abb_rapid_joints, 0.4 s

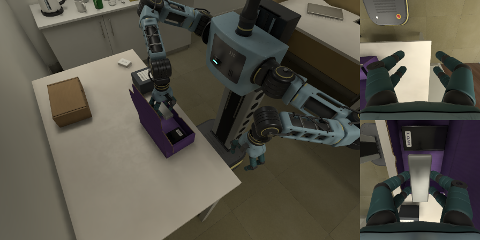R joints 117 16 -113 99 114 -72 71, 425 -13 937, 0 0 -100, 100 5 0, 34, tips 19 -25 130, 19 25 131, -19 25 131, -19 -25 131. L joints 90 103 -76 138 100 -99 -57, 295 359 965, -1 -1 -100, 4 100 -1, 59, tips 18 38 131, 19 -38 131, -19 -38 131, -19 38 131. Torso joints 639. Base. Camera 680 494 1618, -34 -49 -80, -85 53 3
T_ROB_R: MoveAbsJ [116.8,16.5,-113.2,99.3,113.9,-72.5,70.9], vmax, fine, tool0;
T_ROB_R: g_MoveTo 34.4;
T_ROB_R: Set_thumb [18.6,-25.1,130.5];
T_ROB_R: Set_index [18.6,25.4,130.8];
T_ROB_R: Set_middle [-18.6,25.3,130.8];
T_ROB_R: Set_ring [-18.6,-25.3,130.8];
T_ROB_L: MoveAbsJ [89.5,103.4,-76.1,137.9,100.5,-98.9,-57.0], vmax, fine, tool0;
T_ROB_L: g_MoveTo 59.3;
T_ROB_L: Set_thumb [18.4,37.9,131.1];
T_ROB_L: Set_index [18.6,-37.7,131.2];
T_ROB_L: Set_middle [-18.6,-37.9,131.3];
T_ROB_L: Set_ring [-18.6,37.7,131.1];
Set_torso [638.9];
Set_base [0.0,0.0,0.0];

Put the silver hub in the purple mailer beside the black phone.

T_ROB_R: MoveAbsJ [113.9,16.1,-114.8,96.3,112.0,-71.1,68.2], vmax, fine, tool0;
T_ROB_R: g_MoveTo 19.5;
T_ROB_R: Set_thumb [18.6,-13.2,127.1];
T_ROB_R: Set_index [18.6,5.9,124.3];
T_ROB_R: Set_middle [-18.6,5.8,124.3];
T_ROB_R: Set_ring [-18.6,-5.4,124.3];
T_ROB_L: MoveAbsJ [89.5,103.4,-76.1,137.7,100.5,-98.9,-57.0], vmax, fine, tool0;
T_ROB_L: g_MoveTo 59.6;
T_ROB_L: Set_thumb [18.4,38.2,131.1];
T_ROB_L: Set_middle [-18.6,-38.3,131.4];
T_ROB_L: Set_ring [-18.6,37.8,131.1];
Set_base [0.0,0.1,0.0];
